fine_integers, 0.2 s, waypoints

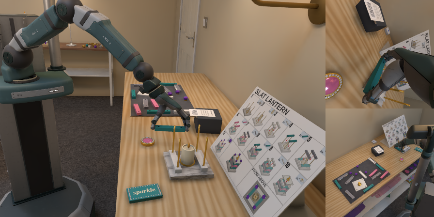R 599 429 90, 32 -20 -93, 38 92 -7, 96, tips 16 -21 118, 21 113 119, 4 111 123. Base. Camera 1305 -101 545, -76 53 -39, 55 83 5
59949,42931,9020,5286,27255,-1954,9600,1556,-2072,11819,2113,11348,11892,411,11088,12332,0,0,0

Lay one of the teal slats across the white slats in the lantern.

64038,43276,13221,5479,26833,-1631,9600,1459,-1826,11833,2114,11297,11850,431,10510,12453,3,0,1
